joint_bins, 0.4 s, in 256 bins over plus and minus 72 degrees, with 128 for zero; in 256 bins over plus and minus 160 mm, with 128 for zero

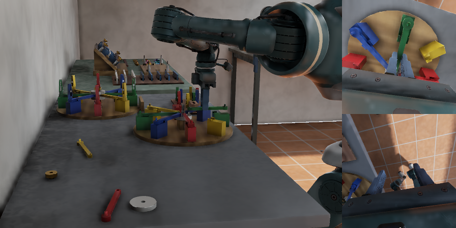R joints 97 46 -91 93 -86 93 -106, 499 -235 178, 1 0 -100, -46 -89 0, 69. L joints 97 31 -108 99 -86 75 128, 460 115 86, 0 0 -100, -88 47 0, 11. Torso joints 366. Base. Camera -636 1100 427, 77 -59 -24, -61 -79 0

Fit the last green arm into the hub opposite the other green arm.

128 128 128 128 128 128 128 160 126 128 127 128 126 126 128 0 128 128 128 128
